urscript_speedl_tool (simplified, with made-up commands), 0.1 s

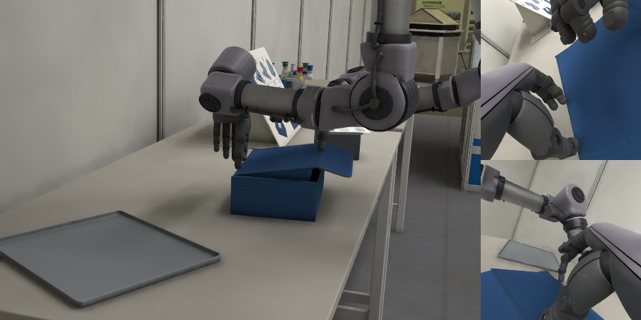R 140 266 1341, -36 77 -53, -75 -57 -33, 96, tips 15 -12 123, 26 103 125, 5 106 125, -16 106 122, -39 99 105. L 8 326 1332, 0 100 0, -3 0 -100, 50, tips 14 -14 124, 23 -79 125, 5 -80 125, -14 -79 122, -35 -80 109. Base. Camera 1242, 1 24 97, 100 -3 0

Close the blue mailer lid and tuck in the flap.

right: speedl(in_tool([0.055, -0.072, -0.037, -0.30, -0.29, -0.16]), a=5)
right: rq_move(0)
right: set_thumb([0.000, 0.000, 0.000])
right: set_index([0.000, 0.000, 0.000])
right: set_middle([0.000, 0.000, 0.000])
right: set_ring([0.000, 0.000, 0.000])
right: set_little([0.000, 0.000, 0.000])
left: speedl(in_tool([0.000, 0.000, 0.000, 0.00, 0.00, 0.00]), a=5)
left: rq_move(128)
left: set_thumb([0.000, 0.000, 0.000])
left: set_index([0.000, 0.000, 0.000])
left: set_middle([0.000, 0.000, 0.000])
left: set_ring([0.000, 0.000, 0.000])
left: set_little([0.000, 0.000, 0.000])
set_base([0.000, 0.000, 0.00])
